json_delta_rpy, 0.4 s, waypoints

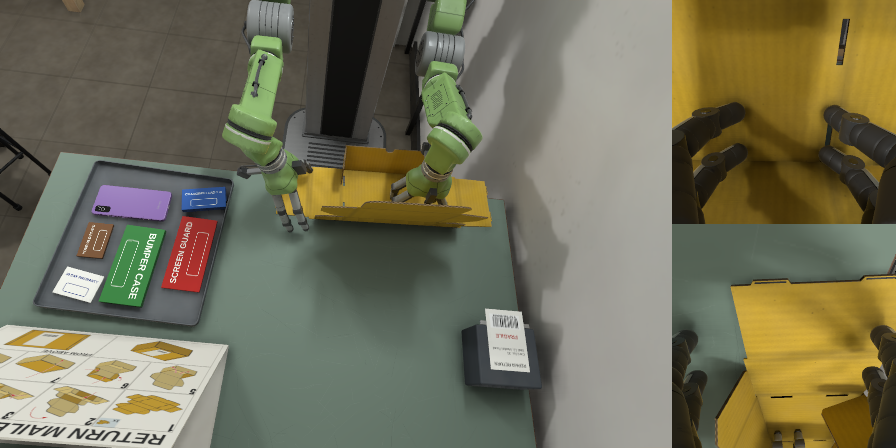R 562 -97 27, -2 35 -94, -100 -4 0, 126, tips 19 -74 147, 18 74 147, -18 74 147, -18 -74 147. L 550 172 18, 5 -1 -100, -3 100 -1, 59, tips 18 38 146, 18 -38 147, -18 -38 146, -18 38 146. Base. Camera 976 -60 808, -41 6 -91, -7 99 10

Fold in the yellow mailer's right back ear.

{"right": {"position": {"x": -14.0, "y": 32.7, "z": -2.9}, "rotation": {"roll": -0.4, "pitch": -0.5, "yaw": -0.2}, "thumb": {"thumb_x": 0.0, "thumb_y": 0.1, "thumb_z": 0.0}, "index": {"index_x": 0.0, "index_y": -0.1, "index_z": 0.1}, "middle": {"middle_x": 0.0, "middle_y": 0.4, "middle_z": 0.1}, "ring": {"ring_x": 0.0, "ring_y": -0.4, "ring_z": 0.1}}, "left": {"position": {"x": -1.2, "y": 0.1, "z": -11.3}, "rotation": {"roll": 0.6, "pitch": -0.3, "yaw": -0.4}, "grip": 0.62, "thumb": {"thumb_x": 0.0, "thumb_y": 5.2, "thumb_z": 0.9}, "index": {"index_x": 0.0, "index_y": -13.3, "index_z": 1.3}, "middle": {"middle_x": 0.0, "middle_y": 0.1, "middle_z": 0.1}, "ring": {"ring_x": 0.0, "ring_y": 0.4, "ring_z": -0.2}}, "base": {"forward": -0.1, "left": -0.1, "turn_left": 0.0}}
